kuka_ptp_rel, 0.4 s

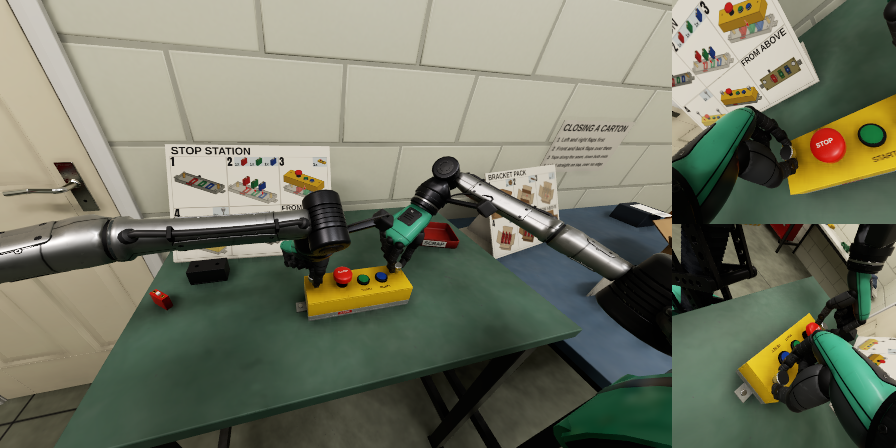R joints 67 69 -50 92 117 -95 -80, 450 -316 956, 2 1 -100, -22 97 1, 7, tips 15 31 124, 16 62 125, 6 44 63, -10 42 56, -22 41 51. L joints 106 4 -95 95 60 -87 94, 476 -126 956, -1 0 -100, -100 -3 1, 7, tips 17 -32 124, 19 -62 125, 6 -45 63, -10 -42 56, -22 -42 52. Torso joints 226. Base. Camera 153 -35 1298, 78 -33 -53, -36 -93 5

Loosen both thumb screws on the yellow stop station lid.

R: PTP_REL {A1 6.65, A2 -7.47, A3 -5.60, A4 -6.88, A5 -1.96, A6 -13.87, A7 -17.89}
R: GRIP(0.0)
R: SET_thumb({thumb_x -2.3, thumb_y -17.5, thumb_z 6.8})
R: SET_index({index_x -3.0, index_y 17.7, index_z 7.6})
R: SET_little({little_x -0.5, little_y 1.0, little_z 0.1})
L: PTP_REL {A1 -0.42, A2 -8.70, A3 0.25, A4 -11.04, A5 4.17, A6 -12.74, A7 17.42}
L: GRIP(0.0)
L: SET_thumb({thumb_x -2.7, thumb_y 17.7, thumb_z 7.1})
L: SET_index({index_x -0.6, index_y -18.4, index_z 8.0})
